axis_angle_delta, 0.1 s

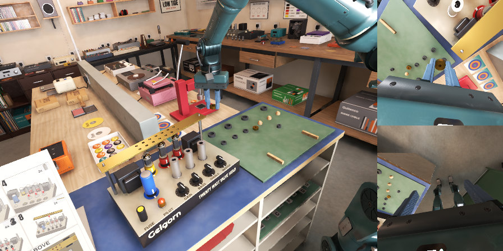R 481 -10 324, 0 0 -100, 0 -100 0, 110. L 207 616 202, 0 0 -100, 15 99 0, 23. Base. Camera -475 520 542, 82 24 -52, 21 -97 -12

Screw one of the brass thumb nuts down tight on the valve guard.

right position: 0.0 0.0 0.0
left position: -1.8 3.6 2.3; rotation: 0.00 0.00 1.00 9.0; gripper: 1.4
base: 0.0 0.0 0.0
